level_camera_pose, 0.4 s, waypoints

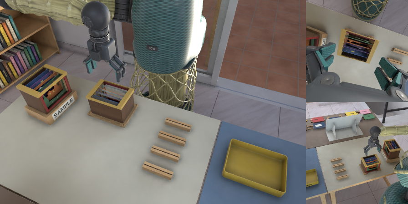R -176 590 702, 0 100 0, 92 0 -39, 112. Camera 804, 0 73 69, 100 0 0
R456647425500600500592500461112

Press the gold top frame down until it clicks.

done
